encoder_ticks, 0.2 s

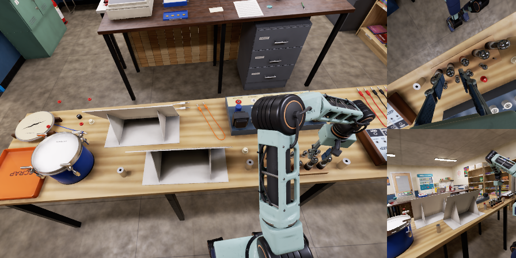R joints -3 46 -68 106 49 62 115, 361 -337 147, 0 -1 -100, 32 95 -1, 44. Torso joints 392. Base. Camera 28 195 945, 57 -3 -82, -13 -99 -6
2010,2575,1275,3259,2603,2754,3353,44,392,0,0,2048

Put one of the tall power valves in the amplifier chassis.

2018,2584,1287,3260,2613,2744,3347,44,392,0,0,2048
